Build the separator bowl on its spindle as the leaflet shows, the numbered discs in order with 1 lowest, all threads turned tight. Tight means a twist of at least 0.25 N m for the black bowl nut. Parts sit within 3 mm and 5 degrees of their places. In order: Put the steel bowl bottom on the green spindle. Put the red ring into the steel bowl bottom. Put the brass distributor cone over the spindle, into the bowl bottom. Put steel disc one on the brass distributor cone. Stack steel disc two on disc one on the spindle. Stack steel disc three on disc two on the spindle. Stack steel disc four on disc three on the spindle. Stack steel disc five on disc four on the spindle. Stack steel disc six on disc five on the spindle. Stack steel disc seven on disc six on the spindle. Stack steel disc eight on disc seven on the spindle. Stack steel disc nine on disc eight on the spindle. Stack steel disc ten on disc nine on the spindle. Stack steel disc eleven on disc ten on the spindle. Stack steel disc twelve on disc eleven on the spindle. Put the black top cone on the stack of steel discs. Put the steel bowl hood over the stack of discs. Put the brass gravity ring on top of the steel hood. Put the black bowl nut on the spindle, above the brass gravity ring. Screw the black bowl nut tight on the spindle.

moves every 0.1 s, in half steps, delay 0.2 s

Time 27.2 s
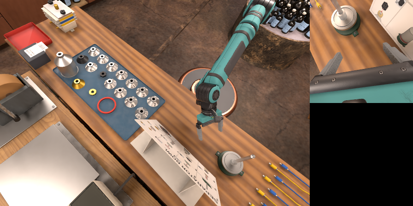C562 R582699310527576441409501459110

R389500594
R390500593502506502500
R389502592502506502500
R386502588502508500500
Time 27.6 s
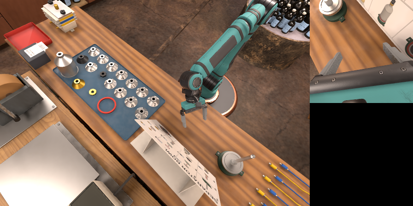C562 R563700326525576440407501462110

R382502581500508500500
R374502567
R367502554500506502500
R363502538502506500500
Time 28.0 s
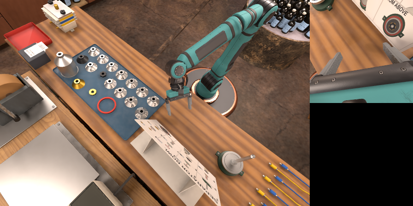C562 R544700341522576439406501466110

R358502525502508500500
R357502512500508500500
R355502507500508502500
R358502505500506502500
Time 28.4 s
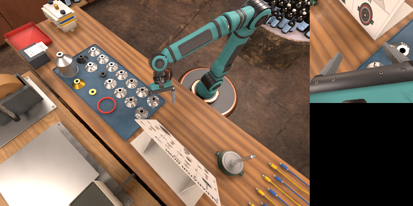C562 R521700348521576439405501469110

R358500504500506502500
R358502504500506500500
R358500505500508500500
R358500504
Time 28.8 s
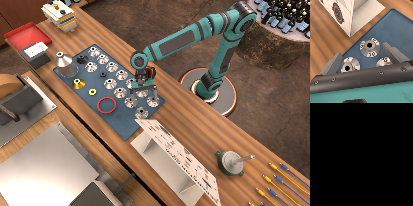C562 R497701349518577438404501472110

R358500505500506502500
R358502504498506502500
R362504503498508502500
R378518502
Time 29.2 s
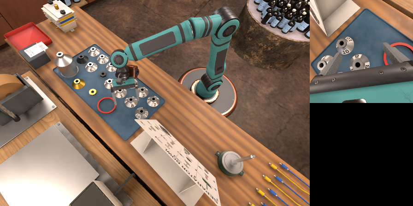C562 R472701350516577438403501476110

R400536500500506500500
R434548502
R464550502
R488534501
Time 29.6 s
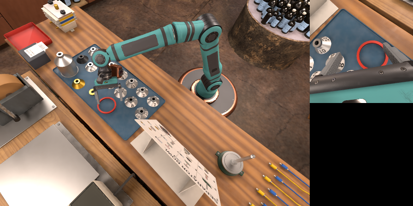C562 R450704351514576437402501479110

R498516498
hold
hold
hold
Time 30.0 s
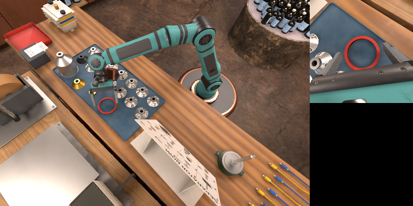C562 R445711351513576437402501480110

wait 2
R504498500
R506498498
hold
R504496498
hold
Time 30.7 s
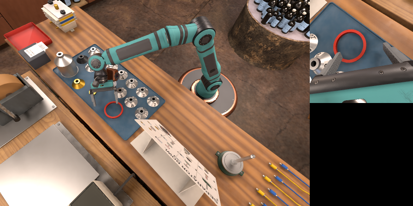C562 R445712351513576437402501480110

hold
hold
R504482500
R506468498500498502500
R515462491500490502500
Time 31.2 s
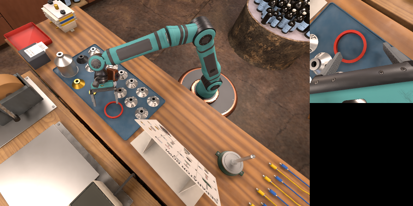C562 R445712350513576437402501480110

R529468482500482502500
R543480474500472500500
R553488470500466500500
R548502472500468500500
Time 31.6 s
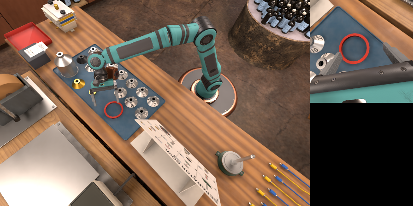C562 R448707349517577438404500474110

R539512478500474500500
R524524487500484500500
R513528494
R506522499
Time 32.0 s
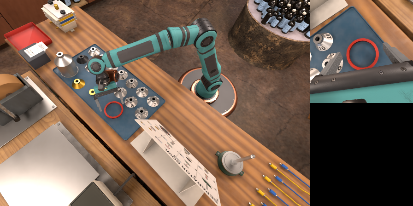C562 R455707344527577442410500457110

hold
hold
hold
R502508498
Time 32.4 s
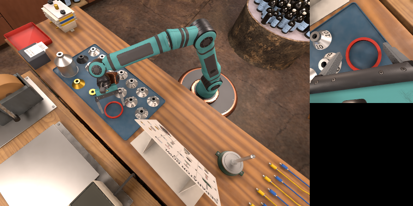C562 R456711344529577442410500455110

R502518498
R502524500
R502522500
R502514500
hold
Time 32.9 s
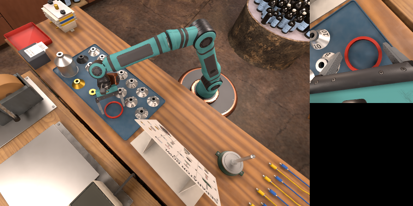C562 R456714344529577442410500455110

R502500500
R502498500500500500460
R502498500500500500460
R502498500500500500490
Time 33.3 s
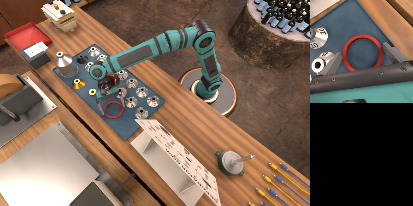C562 R456716344529577442410500455110

R502498500500500500490
R502494500500500500490
R504472501
R508446501
R524414513
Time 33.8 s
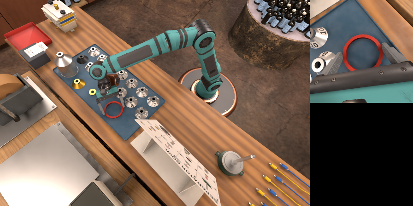C562 R456716344529577442410500455105

R546398525
R572400540
R592412552
R604426556
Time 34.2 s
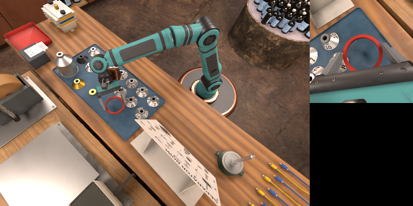C562 R460702347529577442410500456105

R610432555
R617436539
R622440520
R625446492
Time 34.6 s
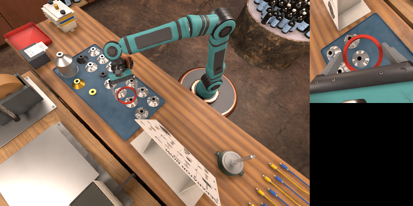C562 R478690356528576442410500456105

R624454466
R620462443
R617468428
R614470421
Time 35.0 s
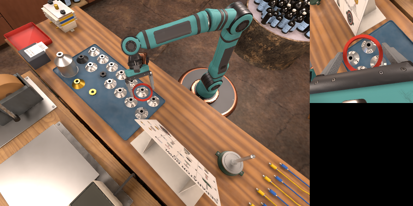C562 R498681354528577442410500456105

R613470419
R611470419
R611472419
R611472419
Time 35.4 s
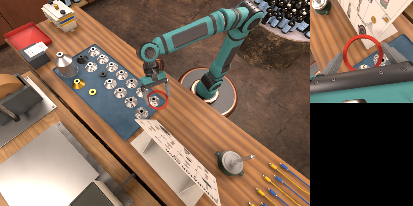C562 R518676341528577443410500456105

R611472419
R611470419
R611470419
R611470419
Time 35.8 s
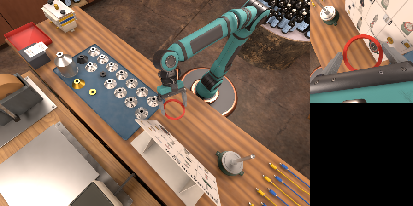C562 R536672327528577443410500456105

R613470419
R611472419
R611472419
R610472419
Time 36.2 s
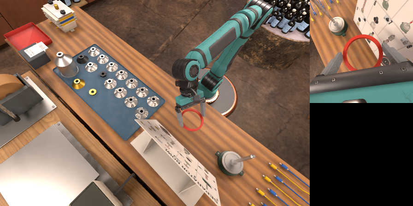C562 R555668313528577443410500456105

R610470419
R611470419
R612472421
R616474424
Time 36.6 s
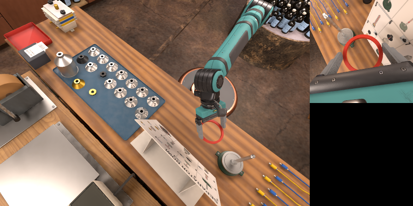C562 R574663298528577443410500456105

R618480430
R623484437
R624494445
R608514454
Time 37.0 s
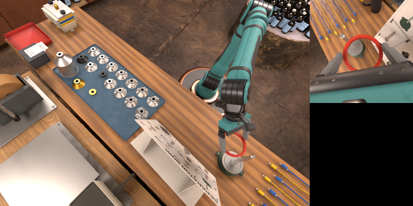C562 R593660286528577443410500456105

R585540467
R553578479
R526608489
R509628496
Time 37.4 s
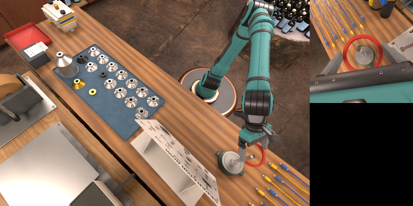C562 R611664278528577443410500456105

R502636498
R502634500
R502626500
R502602502
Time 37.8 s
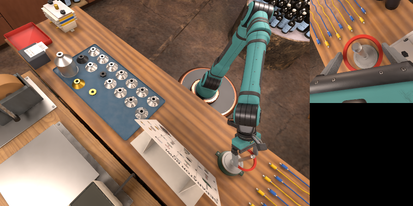C562 R613685276529576442410500455105

R502572502
R501538504
hold
R500502502
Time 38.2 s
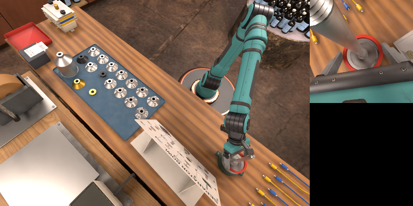C562 R613703276529576442410500455105

R500498502
hold
hold
hold
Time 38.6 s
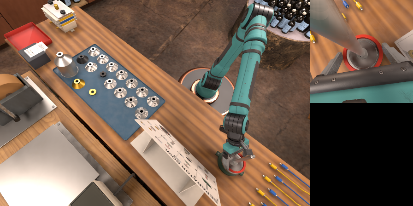C562 R613704276529577442410500455105

hold
R499496506
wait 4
R500506500
R502512498
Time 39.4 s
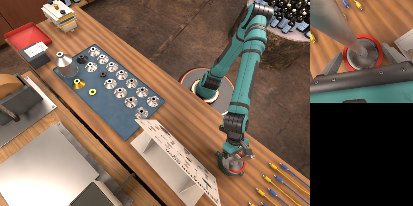C562 R613704276529577442410500455105

R502520498
R502520500
hold
R499504504
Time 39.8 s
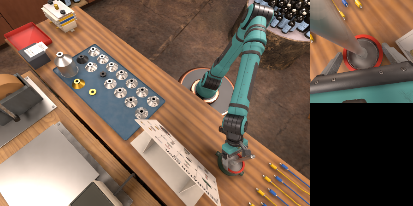C562 R613706276529577443410500455105

hold
hold
hold
R502500502500500500510
hold
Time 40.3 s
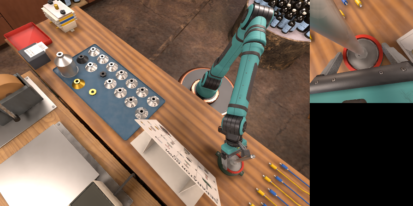C562 R613708276529576442410500455105

hold
R500496502
R495488513
R486476532
R471460558
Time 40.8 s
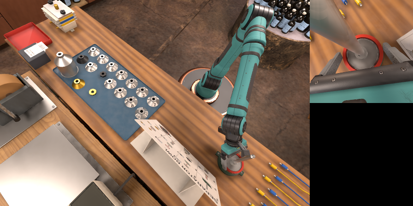C562 R613708276529577442410500455110

R454446583500502500500
R439440596500508500500
R428440604500514500500
R419446603500520500500
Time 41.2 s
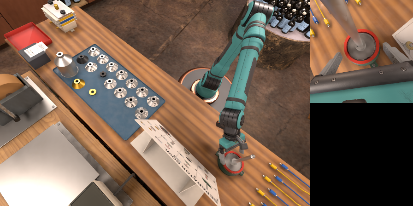C562 R609703284529576442410500456110

R411452602500522500500
R405456599500524500460
R399462595500526502460
R390470589500528502460
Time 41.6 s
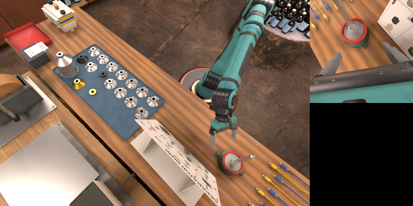C562 R596694301523576440407501464110

R382478581502528502478
R375490570502528500500
R369498560502530500500
R365504556500530500500
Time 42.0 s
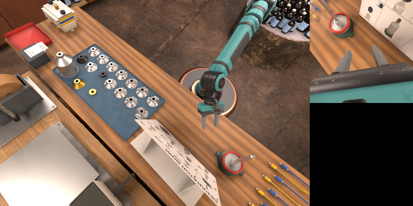C562 R577688316514576437402500479054

R362506551500530502500
R361508552500530502500
R361510550500530502500
R362510550501530502500
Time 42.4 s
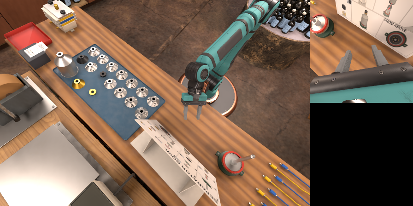C562 R555688326504576435400501495054

R361510550501530502500
R361510551500530500500
R360510549500530500500
R360510550500530500500
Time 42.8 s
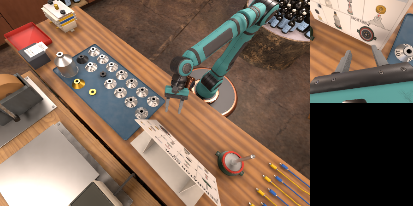C562 R532690334492576436401500512054

R362510550501530502500
R361508551501528502500
R362508551501528502500
R361510551501530502500
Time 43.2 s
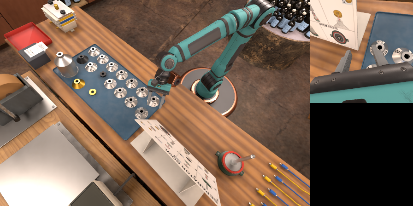C562 R508692343482576438404501529054

R362510552500530500500
R362510552500530500500
R361508551500530500500
R363510551501530501500
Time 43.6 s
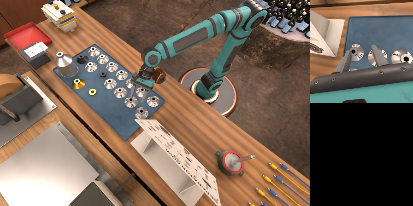C562 R485694352472577442410501544054

R364510552500530503500
R364510551500530503500
R363508552499530502500
R363508551500530500500
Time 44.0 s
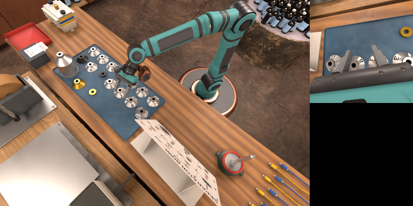C562 R461696360463577448419501558054

R363508553502528501500
R365510551502528501500
R366508551501528503500
R365508551499530502500
